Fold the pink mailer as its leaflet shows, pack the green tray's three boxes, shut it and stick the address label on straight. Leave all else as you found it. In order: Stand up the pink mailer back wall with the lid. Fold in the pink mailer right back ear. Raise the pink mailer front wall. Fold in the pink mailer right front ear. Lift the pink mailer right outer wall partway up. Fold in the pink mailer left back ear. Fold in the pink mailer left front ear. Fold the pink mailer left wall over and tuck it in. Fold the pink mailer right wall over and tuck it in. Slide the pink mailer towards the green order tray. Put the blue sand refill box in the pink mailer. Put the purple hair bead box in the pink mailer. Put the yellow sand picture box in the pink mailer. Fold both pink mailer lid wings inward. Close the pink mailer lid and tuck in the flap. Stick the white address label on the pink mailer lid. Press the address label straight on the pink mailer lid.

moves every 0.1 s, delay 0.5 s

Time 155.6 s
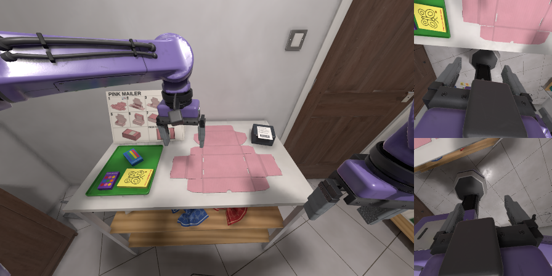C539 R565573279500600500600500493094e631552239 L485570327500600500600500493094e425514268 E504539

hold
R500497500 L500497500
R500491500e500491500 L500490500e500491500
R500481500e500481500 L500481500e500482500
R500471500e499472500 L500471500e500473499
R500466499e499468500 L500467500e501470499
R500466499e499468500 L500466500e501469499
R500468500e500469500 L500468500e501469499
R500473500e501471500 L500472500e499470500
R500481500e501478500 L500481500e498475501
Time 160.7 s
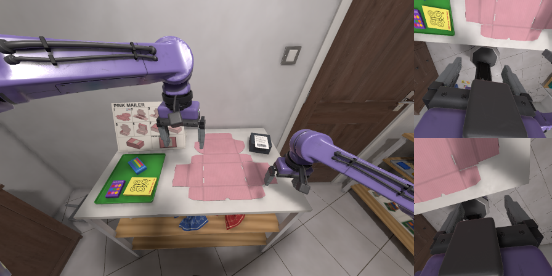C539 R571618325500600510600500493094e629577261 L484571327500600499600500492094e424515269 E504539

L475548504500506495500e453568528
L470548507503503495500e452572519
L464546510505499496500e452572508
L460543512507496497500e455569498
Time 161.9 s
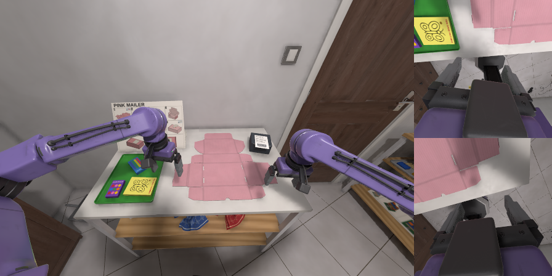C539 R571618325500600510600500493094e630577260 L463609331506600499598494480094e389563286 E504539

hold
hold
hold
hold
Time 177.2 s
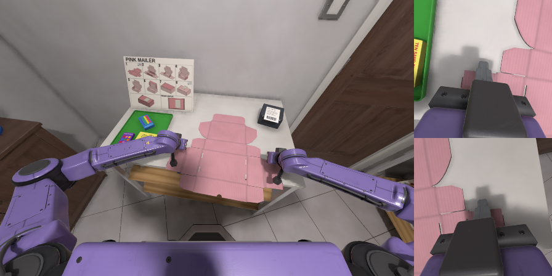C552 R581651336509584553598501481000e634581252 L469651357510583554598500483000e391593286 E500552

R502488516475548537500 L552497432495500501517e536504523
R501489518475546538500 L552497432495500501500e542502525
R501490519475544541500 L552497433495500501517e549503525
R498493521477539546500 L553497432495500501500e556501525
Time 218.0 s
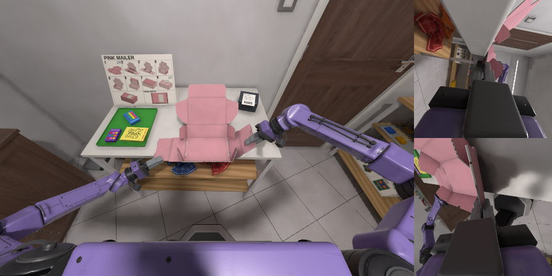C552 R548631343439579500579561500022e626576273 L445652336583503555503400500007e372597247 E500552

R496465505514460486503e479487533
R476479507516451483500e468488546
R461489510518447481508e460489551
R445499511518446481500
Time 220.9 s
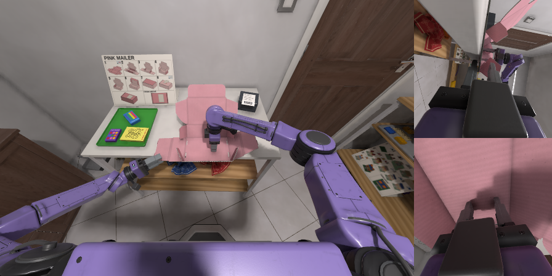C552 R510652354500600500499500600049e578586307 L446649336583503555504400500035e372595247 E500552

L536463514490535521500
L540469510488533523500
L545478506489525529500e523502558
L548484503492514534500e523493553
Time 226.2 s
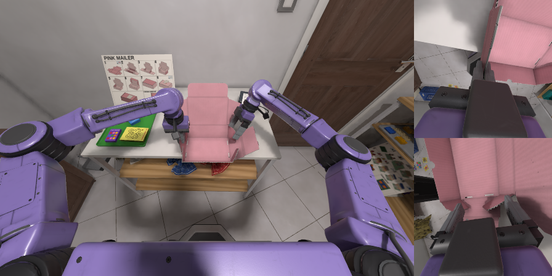C552 R534631360458587475494524597094e597585300 L473625343503600500600497500007e401568297 E500552

R498508489511498501500
R499507495512499501500
R499506499510500501497
R499505502505502501507
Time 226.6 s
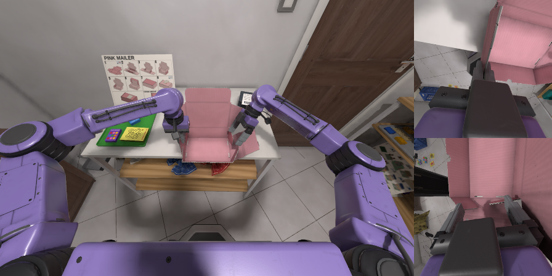C552 R534631351457585471482523596094e603586296 L473625343503600500600497500007e401568297 E500552

R498504504502503500490
R496505506500505500500
R495506507500506500500
R495507507500507500489
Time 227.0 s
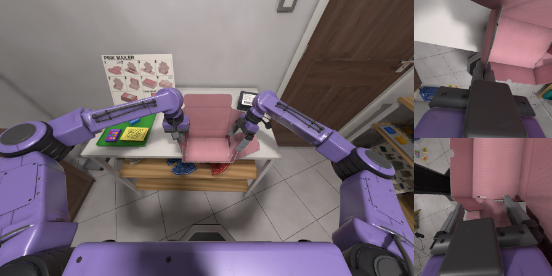C552 R533633346457587478479514597094e608588292 L473625343503600500600497500007e401568297 E500552

R495508507502509500478
R494509507504511500500
R493509507506512501491
R493511506509509501500
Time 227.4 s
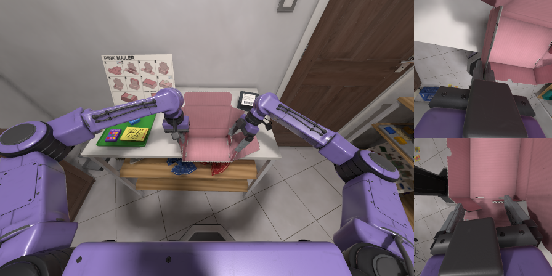C552 R533633347456588483481510598083e609589291 L473625343503600500600497500007e401568297 E500552

R494511506511505501492
R495511504509502500500
R496509503
hold
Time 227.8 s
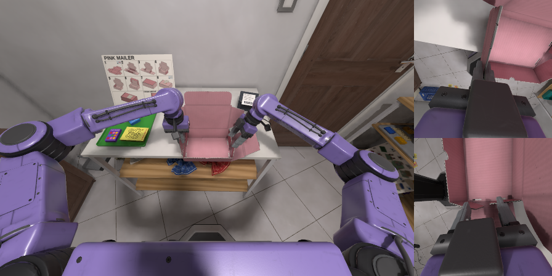C552 R532634349454588488489508599060e610589291 L473625343503600500600497501007e401568297 E500552

hold
hold
hold
L501501501500501497514
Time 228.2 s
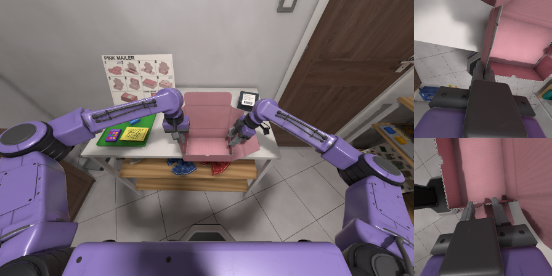C552 R530635351452588501497497600041e612590289 L473625343503600500600497501007e401568297 E500552

L499500502500501493511
L487500502499501480500
L470499502499501466500
L451500502499500453500e432537433
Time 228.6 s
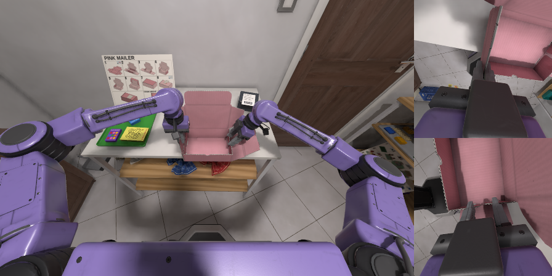C552 R529635352452588503497495600041e612590288 L473625343503600500600497501007e401568297 E500552

L437498502500500448500e434536421
L431492503501499453500
L432486504501499462500
L439485507501499466500
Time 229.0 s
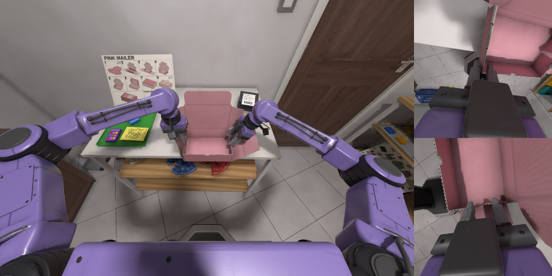C552 R529635351452588503497495600041e612590288 L470625343518598499598482500018e394571292 E500552

L448489510500499468500
L463494509500500476500
L478497507500500485500
L491499504
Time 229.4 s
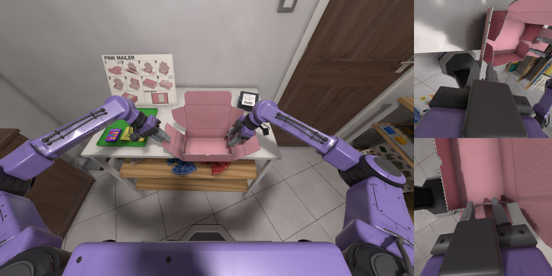C552 R530635352452588503497495600041e613590288 L454624343559580499580441500018e380580275 E500552

hold
hold
hold
hold
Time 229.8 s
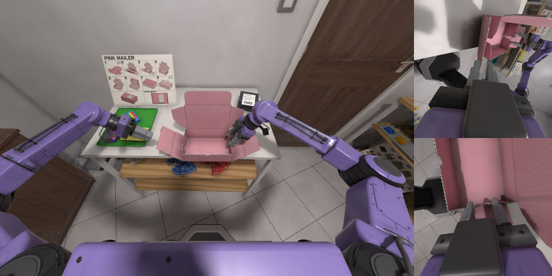C552 R529635352452588503497495600041e612590288 L439621345581559499559419500018e374581265 E500552

hold
L501501502
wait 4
L495517511501498489482
L491535520502495479500
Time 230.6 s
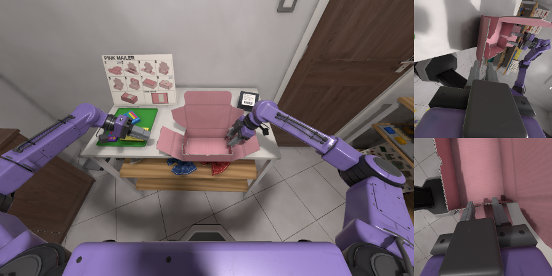C552 R529635352452588503497495600041e612590288 L437620346583556499556417499018e374582265 E500552

L492553524505488473500e509534506
L497560522507483474500e508536499
L511548514506484482500e506531497
R500508499 L525530508
L537514504
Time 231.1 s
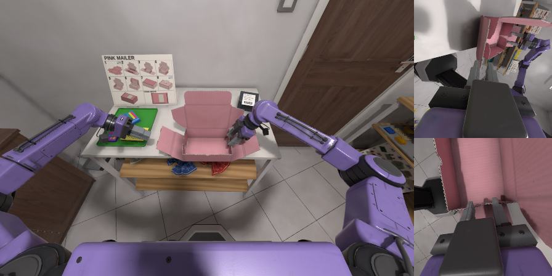C552 R529635352452588503497495600041e612590288 L437621346584555500555416499016e374582265 E500552

L542505502
L541499500
L538493500500499500520
L534490500
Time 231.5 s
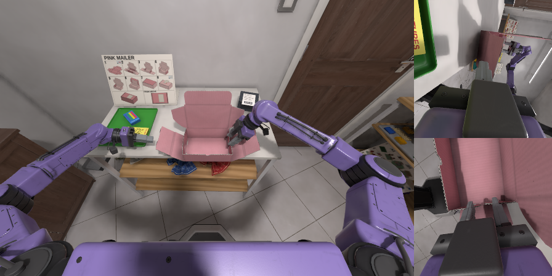C552 R530635351452588503497495600041e613590288 L436636352594530513531405500000e377592266 E500552

L531489500500500500534
L532491499500501501500
L533492499499502502510
L534494499499502503500
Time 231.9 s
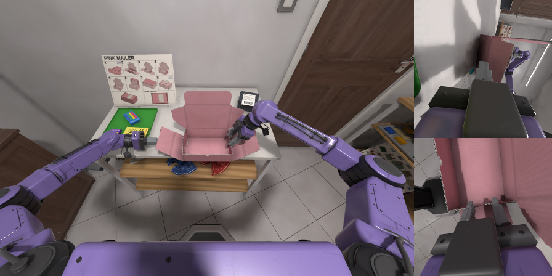C552 R529635351452588503497495600041e612590288 L447640353595527518527404500000e378595267 E500552

L534495499499503503500e507502511
L536493499499503503500
L539492499499504506515
L537494496496508520500
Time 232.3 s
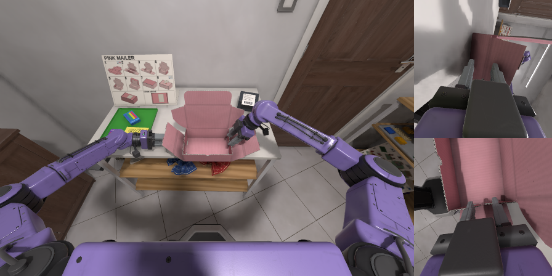C552 R529635351452588503497495600041e612590288 L459637353595527518528404499050e379594270 E500552

L531499494494511537500
L523504495495510547500e521453540
Re498505500 L517508498497506549506
L509509502500502546500
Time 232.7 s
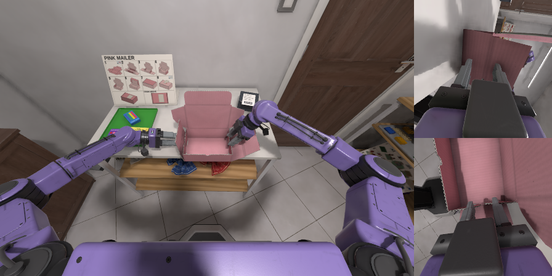C552 R529635351452588503497495600041e612590288 L468635352594530515530405500050e381594272 E500552

L505510502501500542495
L501511503501499540500
L499512503501499537494
L497515503501499531500
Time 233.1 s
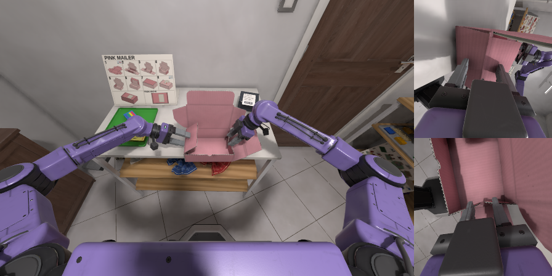C552 R530635351452588503497495600042e613590288 L479634351584555504555416500065e385586282 E500552

L496517503501500522494e524487515
L494520502500500513500e513499508
L492522502500500506489
L491520501
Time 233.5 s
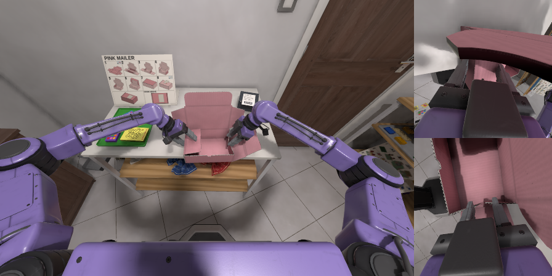C552 R529636351452588503497495600041e612591288 L481636350552586502586448499066e394574292 E500552

L491518501500500501489
L491513501
L493509502503500502500
L493507509517497509500e498492498
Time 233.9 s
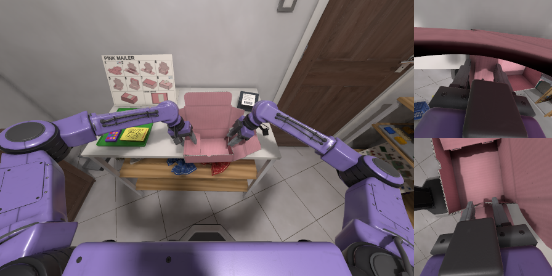C552 R529635351452588503497495600041e612591288 L480640351527596503596473499054e402567298 E500552

L494505515533494516494e502486500
L496504520543494520500
L497505519544496519500
L500503515533498513500
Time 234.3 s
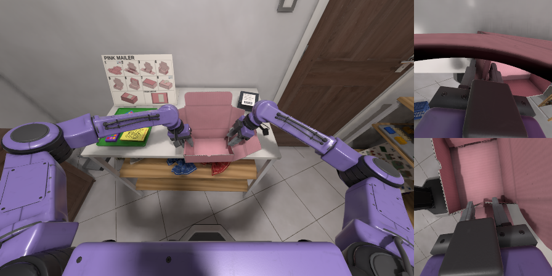C552 R529635351452588503497495600042e612591288 L477645351525597504597475499033e402569298 E500552

hold
L500503506
L498504504504500501490
L496504503502499501490
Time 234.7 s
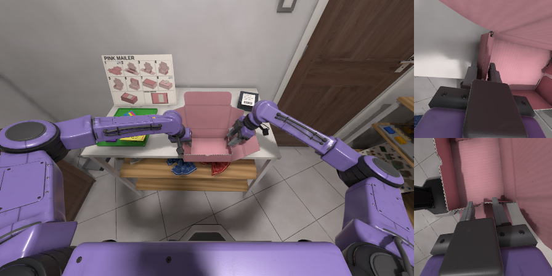C552 R529636352452588503497495600042e612591289 L475647354512595528599488499027e402566298 E500552

L495504503501499501490
L495505503500499502490
L495505503500499502490
L497505502499499499490
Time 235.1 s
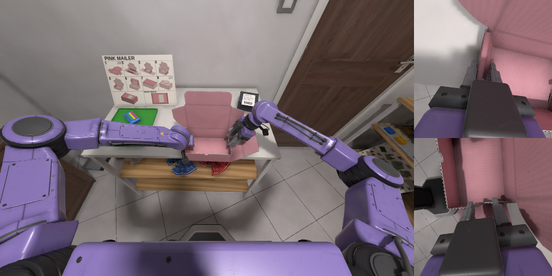C552 R529636351452588503497495600042e612591288 L476647357501585553600499499029e405565299 E500552

L498504502499498496490
L499504502499498492491
L500504502499499492491
L500504502499499498492
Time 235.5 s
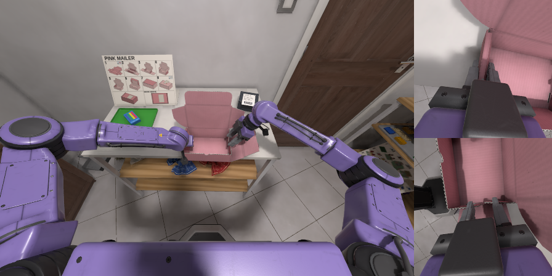C552 R529636351452588503497495600042e612591288 L475647357503584555600498498022e403565299 E500552

L499504502499499506492e508501505
L497505502499499512500
L497505502499499513500
L498504502499499505500
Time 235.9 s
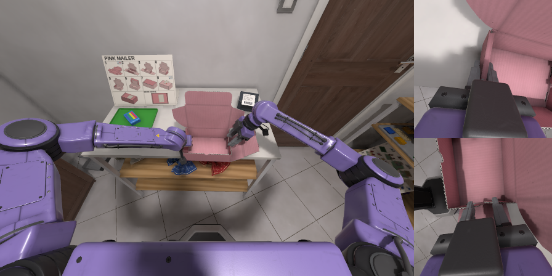C552 R529636351452588503497495600042e612591288 L475647357507583555600493498017e401565297 E500552

L500504502499499494500
L501503502499499487500
L502503502499499485493
L501504502499499492493
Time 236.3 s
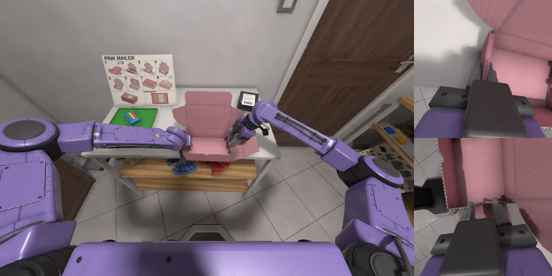C552 R529636351452588503497495600042e612591288 L474646357505583555600495498015e402565298 E500552

L499504502499499501492
L498504502499499504492
L499504502499499502492
hold
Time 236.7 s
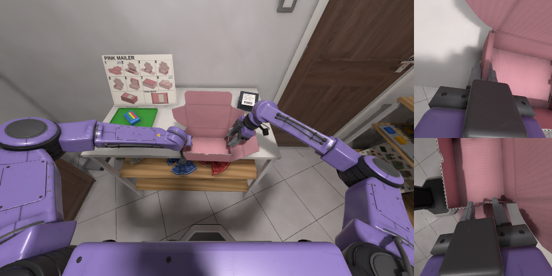C552 R529636351452588503497495600042e612591288 L474646357507583555600493498015e400566297 E500552

L500504502
hold
hold
hold
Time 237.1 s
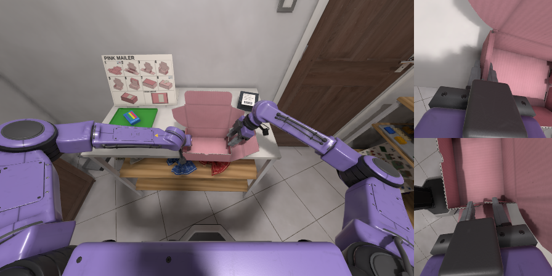C552 R529636351452588503497495600042e612591288 L474646357506583555600494498015e401565297 E500552

hold
L500504502499499503500
L499505502499499507500e512500507
L500505502e510501506
L502505502499499502500
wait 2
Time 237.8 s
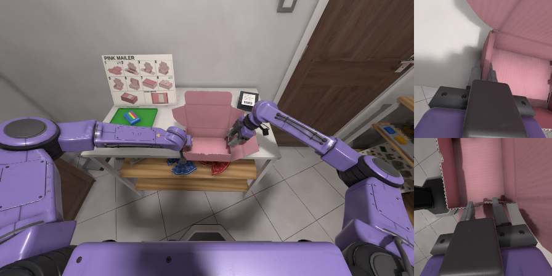C552 R529636351452588503497495600042e612591288 L474646357505583555600496498014e402565298 E500552

hold
L501507502499498497500
L500510502499498494500
L501513502499498489500
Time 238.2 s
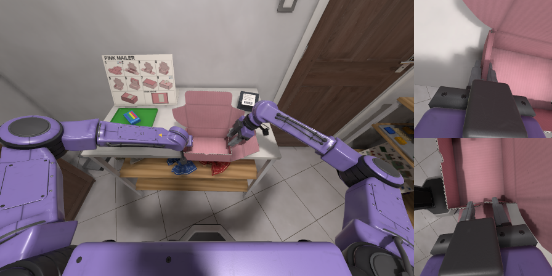C552 R529636351452588503497495600042e612591289 L474646357501583555600500498014e404564299 E500552

L502515502499498485500
L502516502
L501517502499499492500
L498518502498500502492
L497518502498500511492
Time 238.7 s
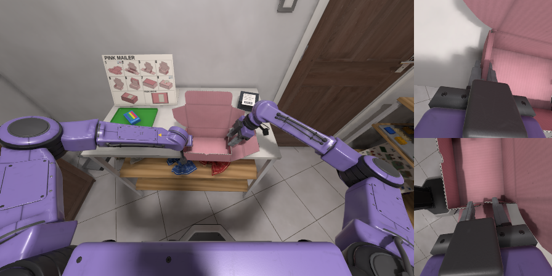C552 R529635352452588503497495600042e612591289 L474646358503583555600498498014e403565298 E500552

L496518502499499517492e523500514
L496518502499499517493
L498518502499499506493
L501518502498498494493
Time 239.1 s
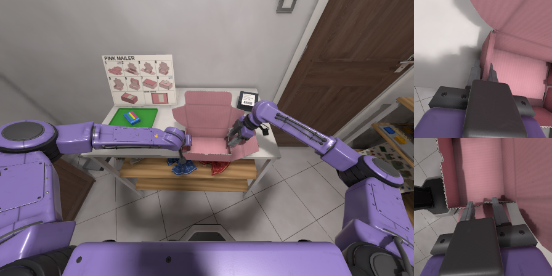C552 R529636352452588503497495600042e612591289 L474646358509583556600490499016e400566297 E500552

L503518501498498484500
L503518501498497481500
L502518502498498484500
L501518501498499490500
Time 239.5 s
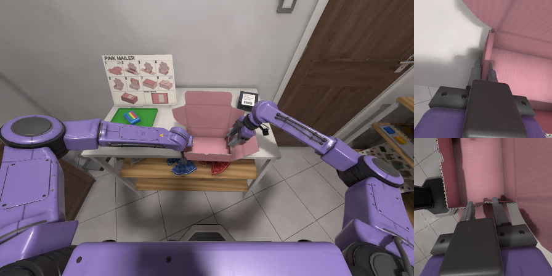C552 R529636352452588503497495600042e612591289 L474647358498583556600504498015e405564300 E500552

L498518501498499501492
L497518502498499511492e515505510
L496518502498499517492e525502515
L496517502498499517493
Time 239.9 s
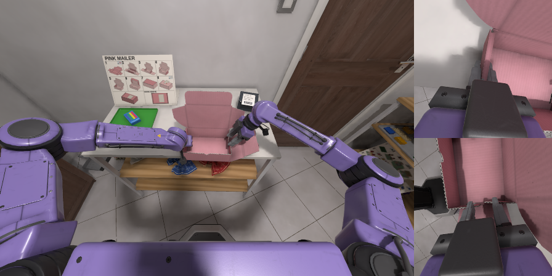C552 R529636352452588503497495600042e612591289 L474647358505583556600496498014e402566299 E500552

L498517502498499506493
L501517502498498494493
L503517502498498484500
L503517502498497481500
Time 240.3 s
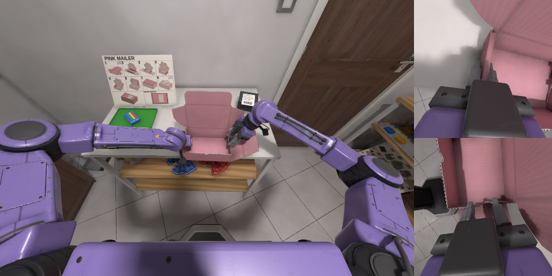C552 R529636352452588503497495600042e612591289 L474647358505583556600495498015e402566298 E500552

L502517502498498484500
L501517502498499490500
L498517502498499501492
L497517502499499511492
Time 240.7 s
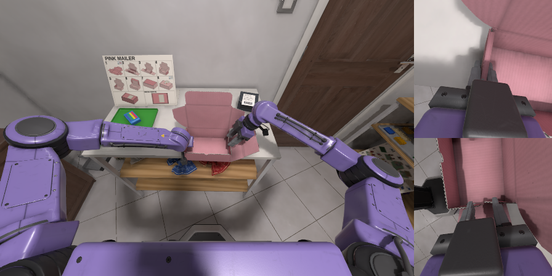C552 R529636352452588503497495600042e612591289 L474648358501583555600501497014e403566299 E500552

L496517502499499517492e526500515
L496516502499499517493e525502514
L498512502498499509493e514504508
L500509502498498501500e503503502
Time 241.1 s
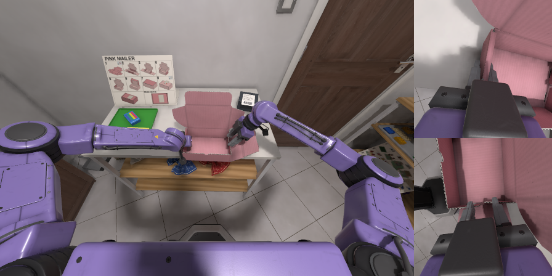C552 R529636352452588503497495600042e612591289 L474648358509583556600490498016e400567298 E500552

L502506502498498495500
L502504502498498495514
L503502502499498497511
L504499502499498499508
